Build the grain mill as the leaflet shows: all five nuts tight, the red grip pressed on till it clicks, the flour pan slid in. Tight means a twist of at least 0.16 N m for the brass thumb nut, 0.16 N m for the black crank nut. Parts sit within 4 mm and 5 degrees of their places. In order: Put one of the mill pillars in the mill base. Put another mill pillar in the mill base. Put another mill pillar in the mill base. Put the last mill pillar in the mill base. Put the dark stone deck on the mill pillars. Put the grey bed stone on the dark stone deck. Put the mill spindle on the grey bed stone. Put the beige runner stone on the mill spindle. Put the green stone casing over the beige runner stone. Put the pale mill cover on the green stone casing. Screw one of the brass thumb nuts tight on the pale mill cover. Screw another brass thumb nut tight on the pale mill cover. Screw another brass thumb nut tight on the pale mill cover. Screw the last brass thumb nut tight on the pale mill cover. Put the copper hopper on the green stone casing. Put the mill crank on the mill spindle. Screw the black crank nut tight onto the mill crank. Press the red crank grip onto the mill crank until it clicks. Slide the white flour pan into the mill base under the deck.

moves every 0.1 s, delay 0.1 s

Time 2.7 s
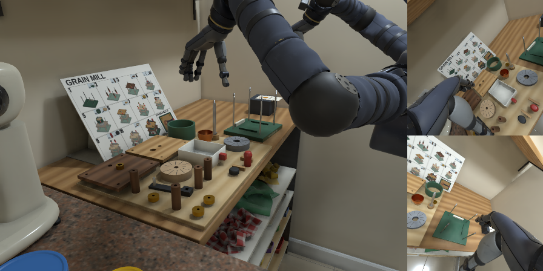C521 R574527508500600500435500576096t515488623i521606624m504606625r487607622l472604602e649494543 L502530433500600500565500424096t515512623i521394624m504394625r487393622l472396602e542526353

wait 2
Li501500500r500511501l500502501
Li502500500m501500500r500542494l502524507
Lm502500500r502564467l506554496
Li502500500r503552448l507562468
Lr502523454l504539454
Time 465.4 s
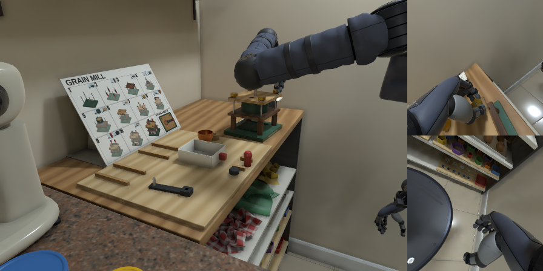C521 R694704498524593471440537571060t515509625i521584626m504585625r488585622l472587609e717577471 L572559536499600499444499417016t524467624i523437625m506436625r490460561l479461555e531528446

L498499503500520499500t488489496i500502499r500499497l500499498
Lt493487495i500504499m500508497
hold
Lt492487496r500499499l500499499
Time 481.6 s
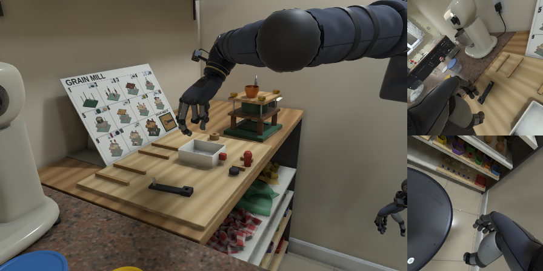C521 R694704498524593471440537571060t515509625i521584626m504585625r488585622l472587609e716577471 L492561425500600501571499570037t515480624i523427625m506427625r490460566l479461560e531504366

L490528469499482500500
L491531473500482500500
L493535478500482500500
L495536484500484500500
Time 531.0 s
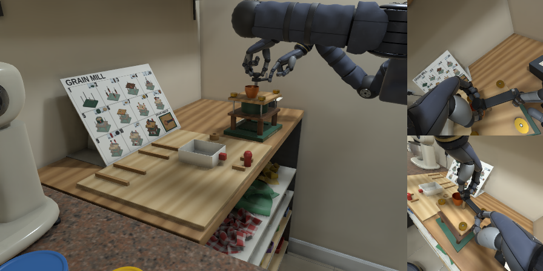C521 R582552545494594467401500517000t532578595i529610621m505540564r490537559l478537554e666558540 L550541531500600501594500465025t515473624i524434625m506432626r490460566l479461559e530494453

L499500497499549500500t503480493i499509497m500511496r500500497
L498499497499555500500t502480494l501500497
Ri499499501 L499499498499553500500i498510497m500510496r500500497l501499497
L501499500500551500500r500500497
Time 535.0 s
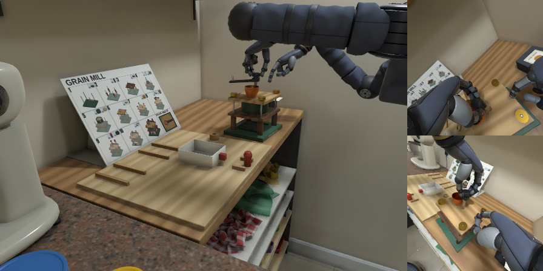C521 R582552545494594467401500517000t532578595i529609621m505540564r490537559l478537554e666559540 L550541530500600501584500446026t515473624i524433625m506431625r490459560l478460555e527496448

L500500500499521501500i499509497m500510496r500500497l501499497
L499500498499547500500t501482494i499510497m500511496r500500497
L498499497499555500500t501483495m500510497r500499497l500499498
L499498498500554500500t501481494r500499497l500499498
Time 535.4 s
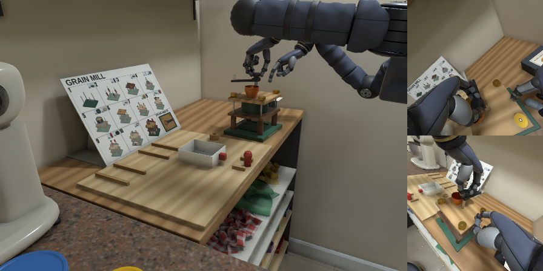C521 R582552545494594466401500517000t532578595i529609621m505540564r490537559l478537554e666558540 L550542531500600500578500437021t516470623i524436625m506433624r490459560l479460554e526494446

L501499500500551500500m499510497l500499498
L501499501500548500500r500499498l500499498
L500499500500546499500t502481494
L499499500500545499500
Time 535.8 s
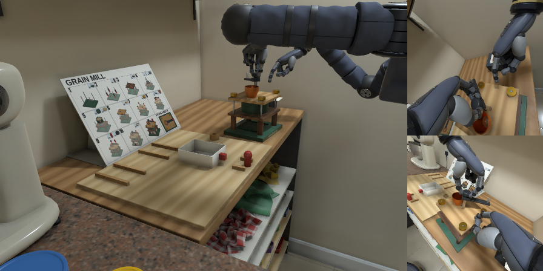C521 R582552545494594466401500517000t532578595i529609621m505540564r490537559l478537554e666558540 L550542530499600499512499401020t515470623i524436625m506433625r490458557l478459552e521498432

L499499500500545499500
L500499500500545499500e504509514
L501499501500546499500
L501499501500551500500e513506535
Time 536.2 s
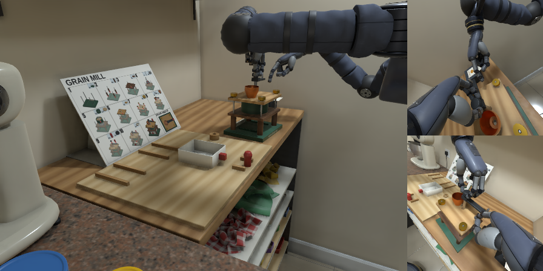C521 R582552545494594467401500517000t532578595i529609621m505540564r490537559l478537554e666558540 L550541530499600499448499415020t515470624i524436625m506433625r490457556l478458551e521503434

L500499501500554500500
L500499500500555500500
Ri500501500 L501499500500545500500t500489497i499505499m500506498e524495542
L502499500500524500500t500499500i500501500m500501500
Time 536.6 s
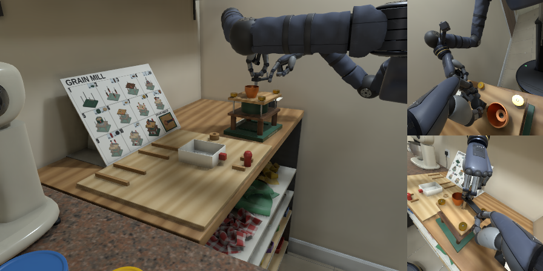C521 R582552545494594467401500517000t532578595i529609621m505540564r490537559l478537554e666558540 L549541530500600500403500476020t516470624i524436625m506433625r490457556l478458551e529505451

Lt500501500i500499500m500499500
Lt500502500i500498500m500498500
L499500499
hold
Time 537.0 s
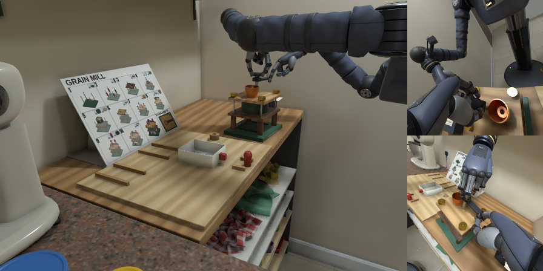C521 R582552545494594467401500517000t532578595i529610621m505540564r490537559l478537554e666558540 L550541530500600501400500497024t516472624i524434625m506432625r490457556l478458551e532504457

L500500501499490500500
L500500500499468501500e482502471
L499500499500451501500
L499499497501445500500m500501500e476496451
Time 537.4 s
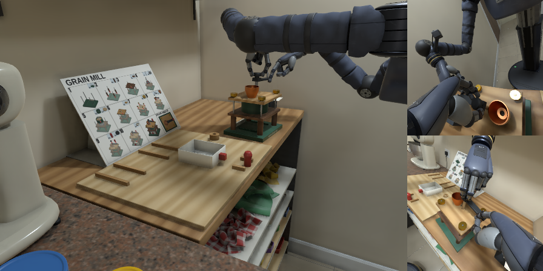C521 R582552546494594466401500517000t532578595i529610621m505540564r490537559l478537554e666558540 L550541531499600499403499476026t516473624i524434625m506431625r490457556l478458551e529504452

L500499498501447499500
L501499500502451499500
L502500501501454500500
L501500501501456500500
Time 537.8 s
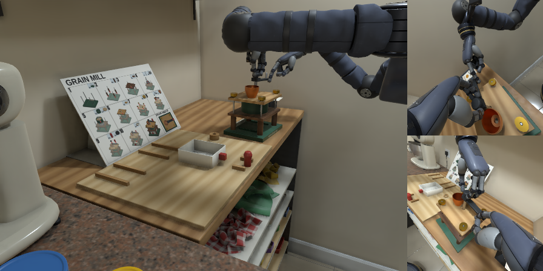C521 R582552545494594467401500517000t532578595i529610621m505540564r490537559l478537554e666558540 L550541530499600499448499415026t516473624i524433625m506431625r490457556l478458551e521502434

L500500500501457500500e499490495
L500500499500457499500e501500504
L501500500500455499500
L501500501500452500500m500501499
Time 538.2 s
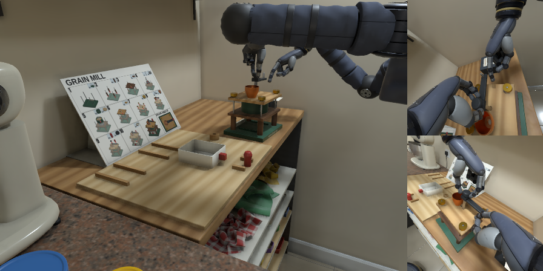C521 R582552545494594467401500517000t532578595i529610621m505540564r490537559l478537554e666558540 L550541530500600500510500400026t516473624i524433625m506431626r490457556l478458551e521498432

L500499501500448501500
L500500501500445500500t499497500i500503500m501504500r500502510l501503508
L500500500500444500500i499501500m501502500r500502509
L501500500499452500500t500488497i499505499m500506498r500501505l501501505e523487539
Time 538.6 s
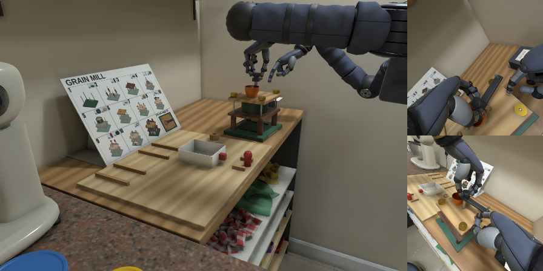C521 R582552545494594467401500517000t532578595i529610621m505540564r490537559l478537554e666558540 L550541530500600501576500435025t516473624i524434625m506432625r490458558l478459553e526496445

L501500500499491501500t502479493i498508497m499509496r500499498l500499498e507483509
L500500499499532501500t502479493i499509497m499510496r500500497l501500497
L499499497499551500500t502479493i499510497m500511496r500500497l500500498
L499499496499555500500t501481494r500500497l500500498
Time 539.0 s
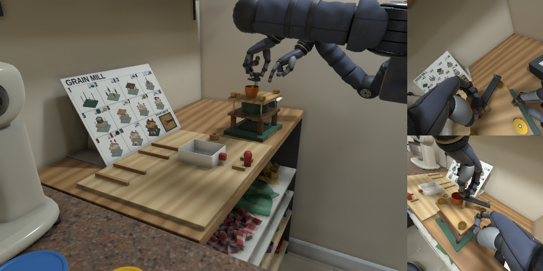C521 R582552546494594466401500517000t532578595i529610621m505540564r490537559l478537554e666558540 L550542531499600500585501448021t516470623i523435625m506433625r490459562l479460556e528492449

L499499498500553500500l500500498
L501499501500550499500r500500497l500499498
L501499501500548499500
L500499500501546499500r499499498l500499498
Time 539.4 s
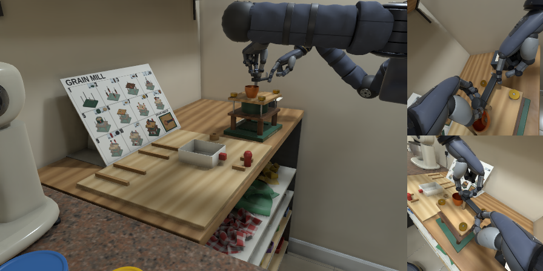C521 R582552545494594467401500517000t532578595i529610621m505540564r490537559l478537554e666558540 L550542530499600499524499403020t517470624i524436624m506434625r490459559l479460554e521497434

L499499499501545499500
L499499500500545500500
L500499501500545500500r500499499l500499499e505508517
L500499501500548499500
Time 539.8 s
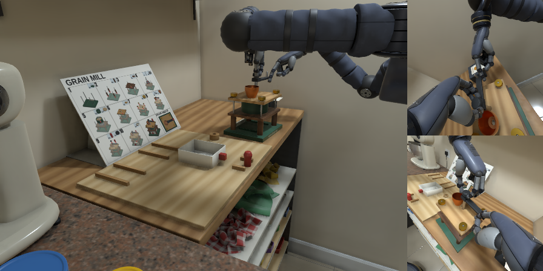C521 R582552545494594467401500517000t532578595i529610621m505540564r490537559l478537554e666558540 L550542530499600499458499409020t517470624i524436625m506434625r490458557l478459552e521502433

L501499500500552500500
Ri499500500 L501499500500555500500e521502545
L500499500500555500500
L501499500500539500500
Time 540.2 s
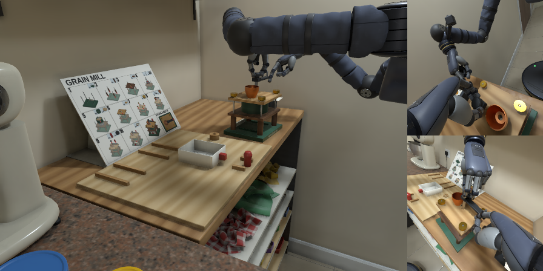C521 R582552545494594467401500517000t532578595i529610622m505540564r490537559l478537554e666558540 L550542530500600500407500463020t517470624i524436624m506434625r490458556l478458551e527505447

Ri500500499 L502499500500517500500
hold
Ri500500499
Ri500499500
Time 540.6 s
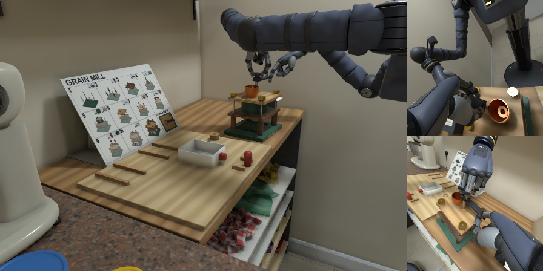C521 R582552545494594466401500517000t532578595i528609621m505540564r490537559l478537554e667558540 L550541531500600501400500498020t517470624i524436625m506434625r490458556l478458551e532504457

Ri500498500
Ri500498501 Lt500482494i499508498m499509496r500499499
Ri500501500 Lt500492498i499503499m500504499
Ri500502500 Lt500501500i500499500m501500500r500501500
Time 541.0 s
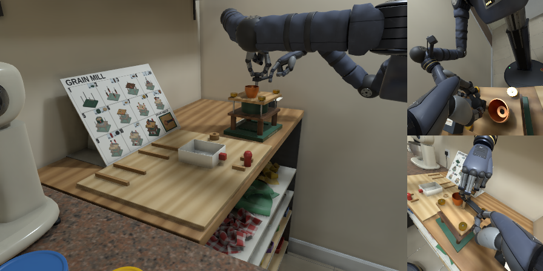C521 R582552545494594467401500517000t532578595i528607621m505540564r490537559l478537554e667558540 L550541531500600500400500497020t517470624i524436625m506434625r490457556l478458551e532504457

Lt500502500i500498500m501498500r500501500
hold
L500500500
hold
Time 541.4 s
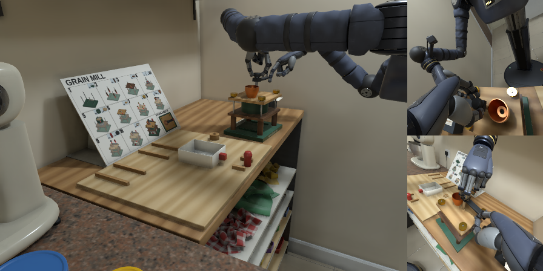C521 R582552545494594467401500517000t532578595i528609621m505540564r490537559l478537554e667558540 L550541530500600500400500497025t517473624i524433625m507432625r490458556l478458551e532504457

L500500500500484500500
L500500500500461501500m499500500
L499500498500448500500e474501451
L499499497501445499500
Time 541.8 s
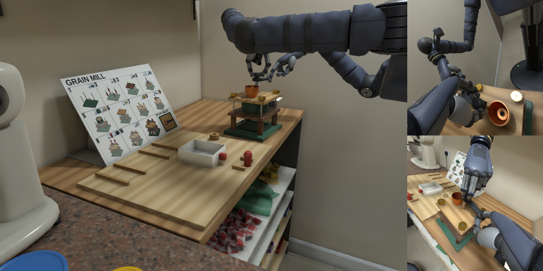C521 R582552545494594466401500517000t532578595i528609621m505540564r490537559l478537554e667558540 L550542531499600500402499480026t517473624i524433625m507431625r490458556l478458551e528505450

L500499499501447499500m500501500
L501499501501452499500
L502499501501455500500
L501499500501457500500
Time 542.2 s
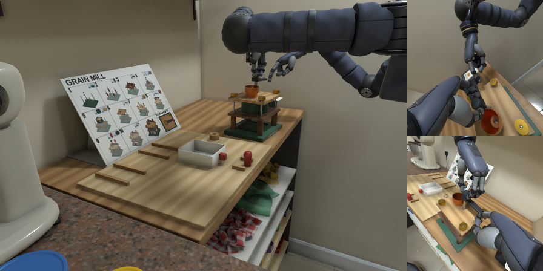C521 R582552545494594467401500517000t532578595i528609621m505540564r490537559l478537554e667558540 L550542530499600500445499416025t517473624i524433625m506431625r490458556l478458551e521502434

L500500499500457500500e499499499
L500500499500455499500
L501500501501452500500m500502499
L501499501500449500500
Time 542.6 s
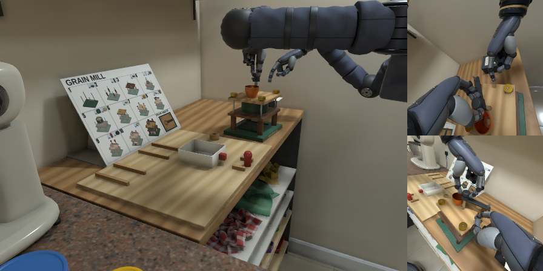C521 R582552545494594467401500517000t532578595i528609621m505540564r490537559l478537554e667557540 L550542530500600500516500401026t517473624i524433625m506431625r490458556l478458551e521500432

L501500501500447500500
L500500501500445500500t498502501i499503501m500500501r500502510l501503509
L500500500499444500500m500499501e525494547
L500499500499465500500t499499500i499499500m500501500e517487529
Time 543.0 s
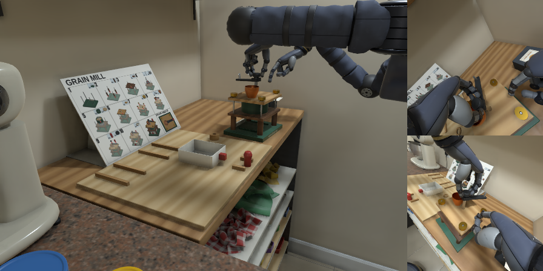C521 R582552545494594467401500517000t532578595i528609621m505540564r490537559l478537554e667557540 L550541530500600501581500441026t516474624i524434625m506432625r490459558l478459553e526499447

L500499500499508501500t501489497i499503498m500505498r500499501l500499500e498487495
L500500498499542501500t502481494i499506497m500509496r500500497l501500497
L499500496499554500500t501484495m500508497l501500497
L499500497499555500500t501484495i499507498m500509497r500500497l501500497
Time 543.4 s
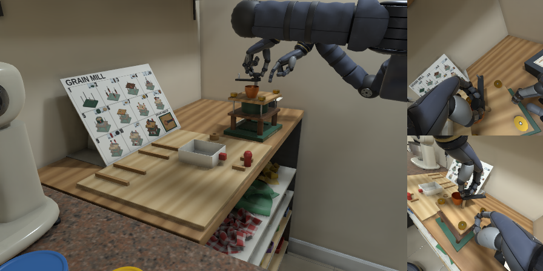C521 R582552546494594466401500517000t532578595i528609621m505540564r490537559l478537554e667558540 L550541531500600500587501450024t516472624i523435625m506432625r490460565l479461559e527495447

L500500499500553500500t500483495i499507498m500510497r500500497
L501499501500551500500t500482494i499508498m500510496l500500498
L500499501500548499500t500481494m499511496r500500497l500500498
L499499500500546499500i499508498l500500498
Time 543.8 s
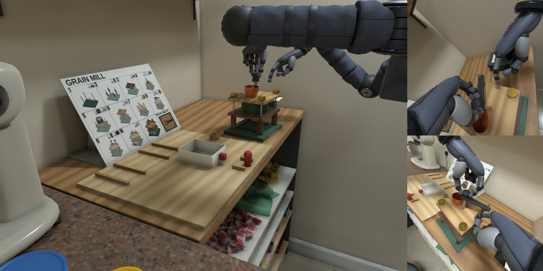C521 R582552545494594467401500517000t532578595i528609621m505540564r490537559l478537554e667558540 L550542530499600500525500403022t516471623i523436624m506432625r490460561l479461555e521499433

L499499499501545499500
L500499500501545499500t501481494m500512496r500499498l500499498
L500500501500546500500e507506521
L501500501500549500500
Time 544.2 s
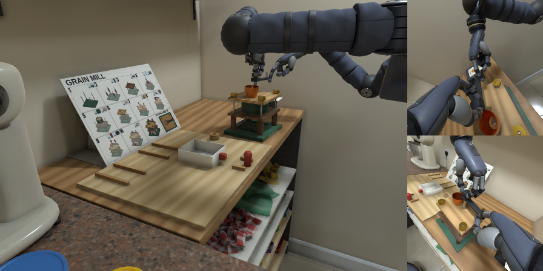C521 R582552545494594467401500517000t532578595i528609621m505540564r490537559l478537554e667558540 L550541530499600500450500413020t516470623i523437624m505432625r490460559l479460553e521504434

L501499501500553500500r499499499l500499499
L500500501499556500500
L501500500499549500500t500487496i499504499m500508497r500499499e526494547
L502499500500528500500t500497500i500501500m500502500r501500500
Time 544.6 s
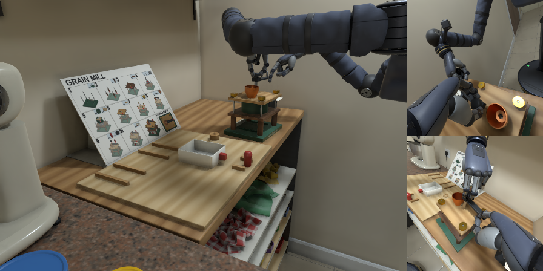C521 R582552545494594467401500517000t532578595i528609621m505540564r490537559l478537554e667558540 L549542530499600500404500473020t516470624i523438624m505432625r490459557l478459551e528506450

Lt500501500i500499500m500499500r501501501l500501501
L500500499t499501500i500498500m500498500
hold
hold
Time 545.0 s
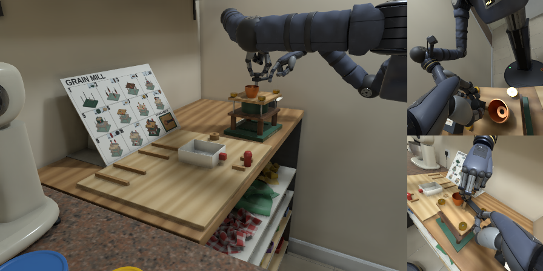C521 R582552545494594467401500517000t532578595i528609621m505540564r490537559l478537554e667558540 L550541530500600501400500497024t517472624i523436624m505431625r491459558l478460552e532504457

L500500501499494500500
L500500500500475500500
L500500499500457500500m500501500e476502458
L499500498500449500500t499499499m500502500
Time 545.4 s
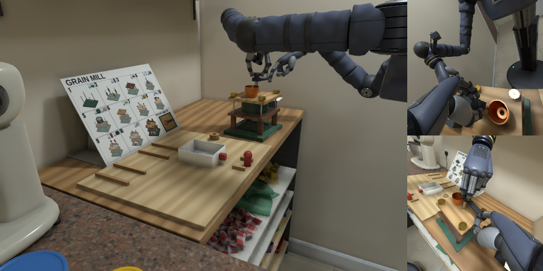C521 R582552545494594466401500517000t532578595i528609621m505540564r490537559l478537554e667558540 L550541531500600500401500489025t516473624i523435624m505430625r491459558l478460552e530505453

L499499499501449500500t500500499
L500499500501452500500t500501500m500501500r500500501l501500501
L501499501501454500500
L501499501501456500500i500499500
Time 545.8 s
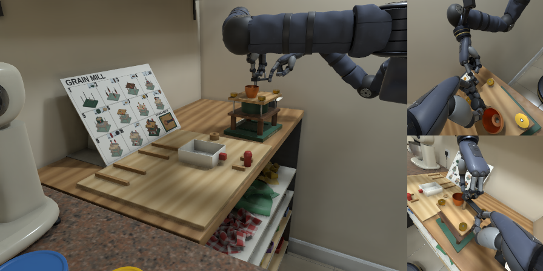C521 R582552545494594467401500517000t532578595i528609621m505540564r490537559l478537554e666558540 L550542530499600499440499420025t516473623i523435624m505431625r491459558l478460552e522503436

L501500499501457499500
Re500500499 L501500499501455499500e500504501
Re500500498 L500500500500451500500e504510513
L500500501500448500500t499497501i500498501m501505500r499500507l500501506
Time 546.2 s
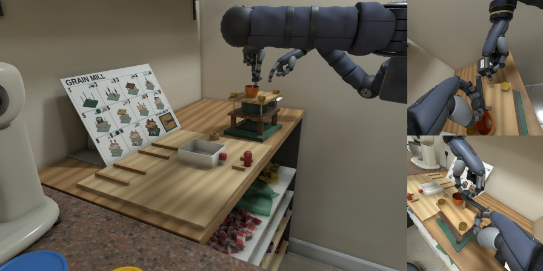C521 R582552545494594467401500517000t532578595i528609621m505540564r490537559l478537554e666558540 L550542530500600500502500400026t516473624i523434625m505431625r491459559l479460553e521500431

L500499501500448500500
L501499501500472501500t499501501m501500500
L500500500500514501500t501492498i500504499m500503498r500500501l500500501
L499501499499542500500t502484495i499508498m500506497r500500497l500499498
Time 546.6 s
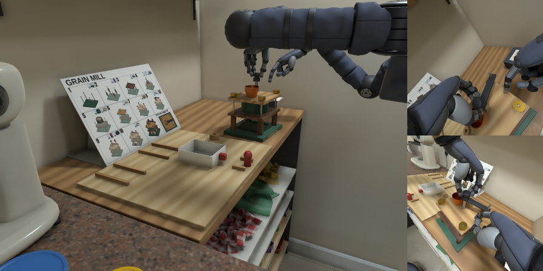C521 R582552545494594466401500517000t532578595i528609621m505540564r490537559l478537554e666558539 L550541531500600501561501421025t515473625i523432626m506434626r490460565l479461559e524501441

L498500498499549500500t502478492i499511497m500510496l501500497e491498476
L499499499500548500500t501481493r500500497
L500499500500546500500t501480493i499513496m500511496r500500497l501499498
L501499501500545499500l500500498
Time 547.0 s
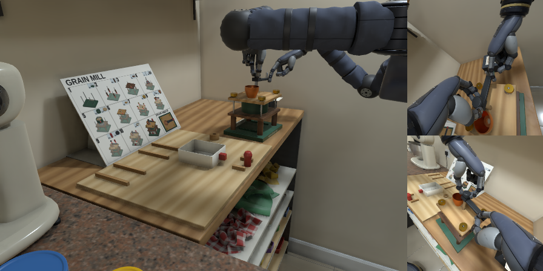C521 R582552545494594467401500517000t532578595i528609621m505540564r490537559l478537554e666558539 L550542530499600500500500400021t516469624i524433625m506434625r490460562l479461556e521501432

L500499501500545499500i498513497r500500497l500500498
L500499500500547499500i498512497l500500498
L500499499500541499500r500499497l500499498
Ri501500500 L501499500501523500500
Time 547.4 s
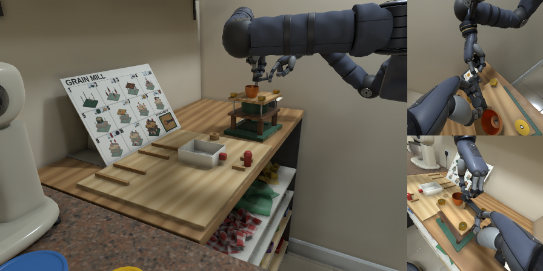C521 R582552545494594467401500517000t532578595i528609621m505540564r490537559l478537554e666558539 L550542530500600500437499422021t515470624i524433625m507435625r490460559l479460554e522506437

Lt502482494i498511497m499509497r500499498l500499498
Lt501487497i498508498m499506498r500499498
Ri500501500
Lt501488497r499499499l500499499
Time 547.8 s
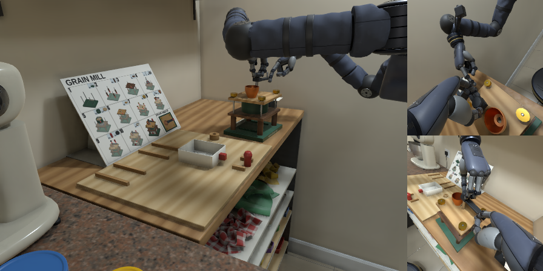C521 R582552545494594467401500517000t532578595i529609621m505540564r490537559l478537554e666558539 L550542530500600501423500437021t515470624i524433625m506435625r490459557l478459552e524507440

L500499500t501487496r499498499
Lt501493498i500504499m500503499r500499500
Lt500499500i501500500m501500500r501501500l500501501
Lt500501500i500498500m500498500
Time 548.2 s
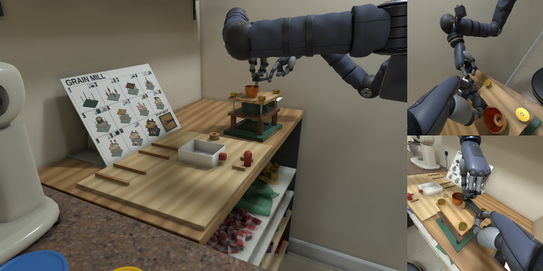C521 R582552545494594467401500517000t532578595i529610621m505540564r490537559l478537554e666558539 L550542530500600500423500436022t515471624i524433625m506435625r490457556l478458551e524507440

Lt500503500i499497500m500497500
Li499498500
hold
L500500500499489500500i500501500e497496493
L500500500499470500500t500501500r500500501
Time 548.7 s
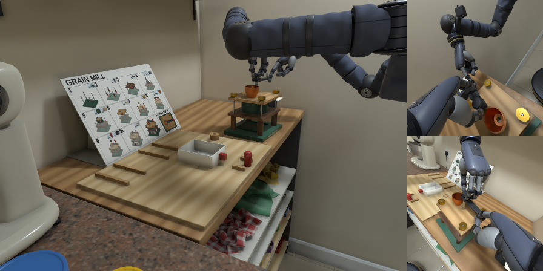C521 R582552545494594467401500517000t532578595i529610621m505540564r490537559l478537554e666558539 L550541530500600501423500436028t515474624i523430625m506431625r491459556l478459552e524507440

L500500499500457500500r500501502l501500502
L501500498501455500500l501501504
L501499499501456500500r499500504
Re500500500 L501500501500454500500r499500504l500500502e500502501
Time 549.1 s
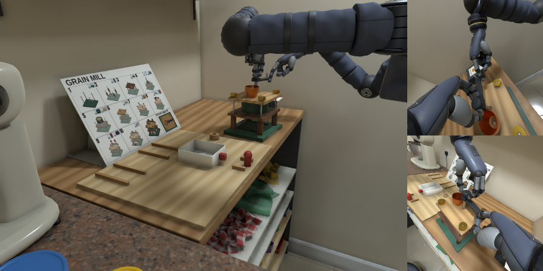C521 R582552545494594467401500517000t532578595i529610621m505540564r490537559l478537554e666558539 L550542530499600500467499406028t515475624i523431625m506431625r491459558l478460553e521503432

L501500501500451500500r500500504l500500502e505521513
L500500501501448500500t500495500i501505500r500501506l500501504
L500500501501446500500
L500500500500470500500t500498500i500502500
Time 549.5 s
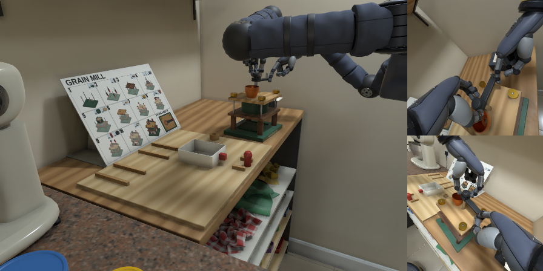C521 R582552545494594467401500517000t532578595i529610621m505540564r490537559l478537554e667557539 L550541530500600500538500407028t515474624i523432625m506431625r490460563l478460557e522507436

L501500500499513500500t501493498i499503499m500505499r500499500l501500500
L499500499499542500500t502484495i498506498m500509497r500500497l501500497
L498500498500550500500t502478493i499510497m500511496e492500477
L498499498500549500500t501480493r500500497
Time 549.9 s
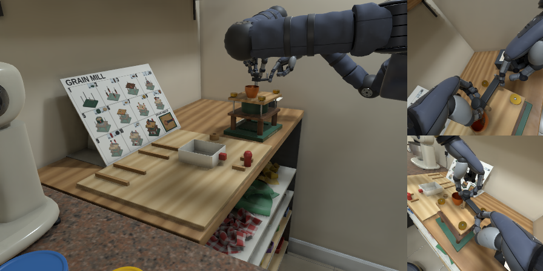C521 R582552545494594466401500517000t532578595i529610621m505540564r490537559l478537554e667557539 L550542531500600500535500406022t516471624i523435625m506433625r490460565l479461559e522508436

L500499500500547500500t500480493i499511496m500511496r500500497l501500497
L501499502500547499500i498511497r500500497
Ri499500500 L501499501500548499500i498510497r500500497
L500499500500549499500r500500497l500500498
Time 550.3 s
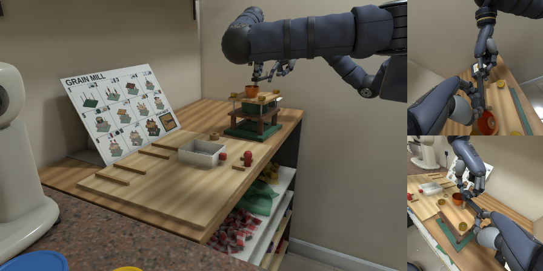C521 R582552545494594467401500517000t532578595i529610621m505540564r490537559l478537554e666558539 L550542530499600499465499406020t516469624i524436625m506433625r491460561l479461555e522509433

L500499499500538500500
L501499500501518500500
Lt499481493r499499498l500499499
Ri500501500
